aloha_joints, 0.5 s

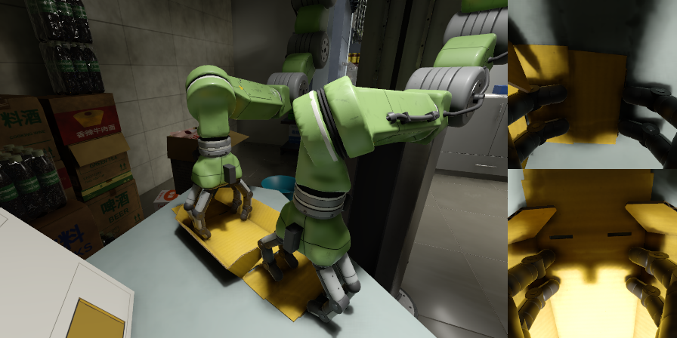R joints -19 8 31 60 137 124 -26, 519 -46 17, 0 0 -100, -100 -3 0, 74, tips 19 -45 146, 18 45 147, -18 45 147, -18 -45 147. L joints -2 -7 49 53 146 116 56, 508 164 1, 2 -9 -100, -5 99 -9, 49, tips 18 34 131, 18 -30 130, -18 -30 130, -18 33 131. Torso joints 757. Base. Camera 722 330 304, -57 -73 -38, -78 62 -2
[-0.026, -0.118, 0.855, 0.929, 2.555, 2.027, 0.984, 0.38, 0.018, 0.034, 0.131, 0.018, -0.030, 0.130, -0.018, -0.030, 0.130, -0.018, 0.033, 0.131, -0.329, 0.147, 0.549, 1.040, 2.393, 2.161, -0.457, 0.58, 0.019, -0.045, 0.146, 0.018, 0.045, 0.147, -0.018, 0.045, 0.147, -0.018, -0.045, 0.147, 0.757, 0.000, 0.000, 0.000]

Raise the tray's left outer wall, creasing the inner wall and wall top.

[-0.028, -0.121, 0.868, 0.932, 2.556, 2.053, 0.973, 0.26, 0.018, 0.025, 0.131, 0.018, -0.031, 0.130, -0.018, -0.031, 0.130, -0.018, 0.027, 0.131, -0.337, 0.133, 0.512, 1.054, 2.430, 2.094, -0.407, 0.60, 0.019, -0.046, 0.147, 0.018, 0.047, 0.148, -0.018, 0.044, 0.148, -0.018, -0.042, 0.148, 0.756, 0.000, 0.000, 0.000]
